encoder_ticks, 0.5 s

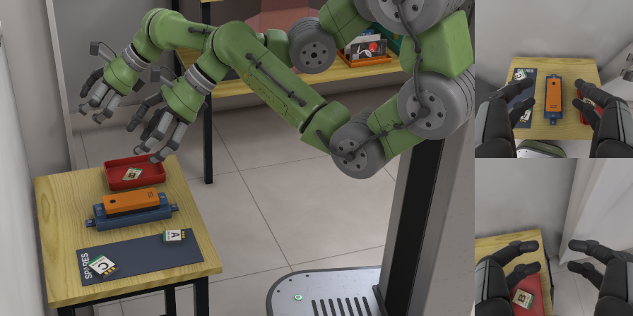R joints 3 -21 55 71 23 -70 104, 626 -210 786, 71 2 -71, 4 -100 0, 40, tips 18 -28 131, 18 28 130, -18 28 130, -18 -28 130. L joints -45 -22 51 85 111 104 -73, 498 -8 826, 69 14 -71, 21 -98 0, 64, tips 18 40 146, 18 -40 146, -18 -39 146, -18 40 146. Torso joints 615. Base. Camera 428 1108 1552, -8 -82 -57, -100 9 1
2080,1809,2670,2851,2311,1254,3227,40,18,-28,131,18,28,130,-18,28,130,-18,-28,130,1539,1797,2624,3018,3314,3231,1222,64,18,40,146,18,-40,146,-18,-39,146,-18,40,146,615,0,0,2048

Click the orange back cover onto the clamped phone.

done
